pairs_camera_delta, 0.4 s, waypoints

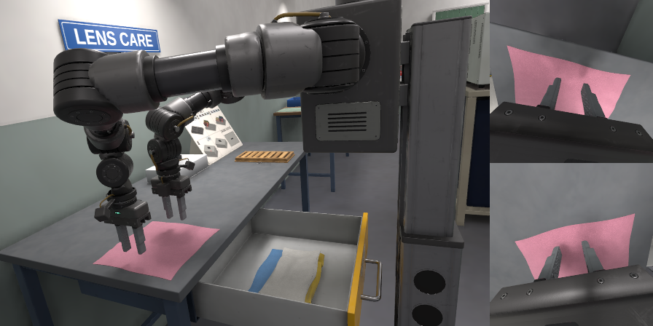R -208 157 975, 10 95 28, 91 2 -41, 39. L -281 213 812, 11 96 28, -91 -1 41, 39. Base. Camera 1288, -10 -96 -28

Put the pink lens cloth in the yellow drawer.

R: position x=+8 y=+34 z=+12 rotation rx=-0.5 ry=+0.1 rz=-0.2 | L: position x=+5 y=+36 z=+7 rotation rx=+0.3 ry=-0.3 rz=+0.6 | base forward=+0 left=+0 turn_left=+0.0
